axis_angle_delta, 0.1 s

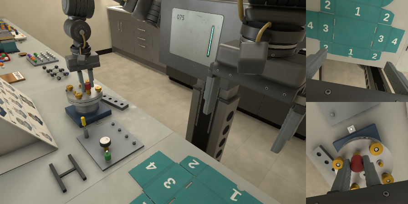R 448 -240 162, 0 0 -100, 99 -15 0, 24. L 424 345 323, 0 0 -100, 0 -100 0, 110. Base. Camera 697 438 517, -56 -63 -53, -76 65 3

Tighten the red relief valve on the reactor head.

right position: 0.0 0.0 0.0; rotation: 0.00 0.00 -1.00 32.7; gripper: 0.0
left position: 0.0 0.0 0.0
base: 0.0 0.0 0.0
